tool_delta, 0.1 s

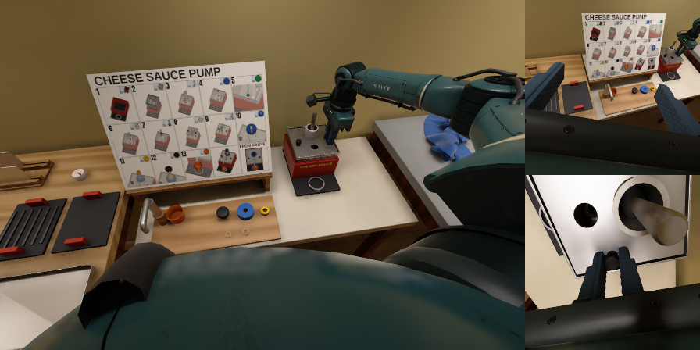R 216 514 550, -4 100 -2, -15 2 99, 17. L -378 110 37, 20 40 89, 97 6 -24, 110. Base. Head -25 52. Camera 642, 0 79 62, 100 0 0

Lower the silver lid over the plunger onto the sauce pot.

R500500503500500500492 L500500500
